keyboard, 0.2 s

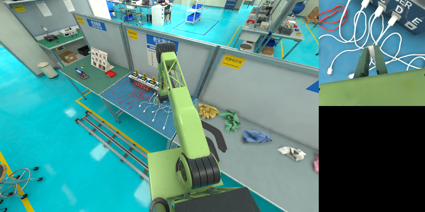R 3 1019 868, -14 87 48, 96 1 26, 15. Base. Head -10 52. Camera 1088, 0 79 62, 100 0 0

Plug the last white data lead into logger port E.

> d18 f4 w17 e13 x15
